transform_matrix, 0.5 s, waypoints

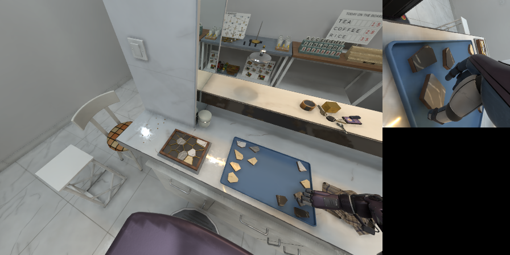R 423 -400 33, 34 17 -93, -40 92 2, 38, tips 13 5 105, 13 74 106, 5 37 62, -8 34 55, -18 32 50. Base. Camera 119 27 687, 56 25 -79, 41 -91 0
matrix: -0.854 -0.397 0.336 0.423 -0.361 0.917 0.167 -0.400 -0.374 0.022 -0.927 0.033; gripper: 0.038; thumb: 0.013 0.005 0.105; index: 0.013 0.074 0.106; middle: 0.005 0.037 0.062; ring: -0.008 0.034 0.055; little: -0.018 0.032 0.050
base: 0.000 0.000 0.000

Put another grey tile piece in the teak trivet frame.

matrix: -0.855 -0.397 0.334 0.423 -0.360 0.917 0.169 -0.398 -0.373 0.024 -0.927 0.018; gripper: 0.031; thumb: 0.013 0.010 0.105; index: 0.013 0.070 0.106; little: -0.017 0.032 0.050
